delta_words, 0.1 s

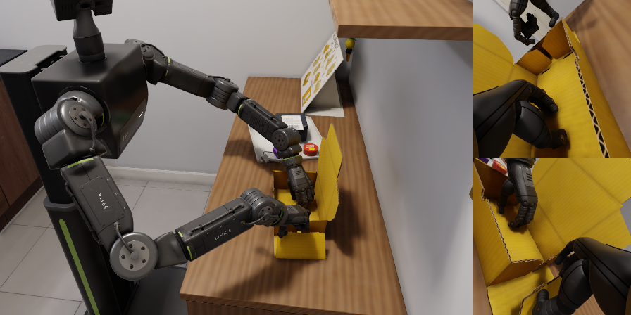R 146 741 734, 19 98 8, 85 -21 48, 29, tips 16 10 91, 13 67 92, 5 37 62, -8 34 56, -18 33 50. L 175 786 905, 8 100 0, -31 2 95, 28, tips 12 -19 104, 18 -59 105, 4 -61 105, -11 -61 102, -23 -62 91. Base. Camera 801, -1 56 83, 100 2 0

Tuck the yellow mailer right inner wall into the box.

R left 1 up 1 near 4 tipnear 3 ccw 10 tipright 1 open 1t499498500i500500500m501500500r500500500l500500500 L left 3 down 19 away 5 tipaway 0 open 31t498526500i502489501r500500500l500500500 B500500500
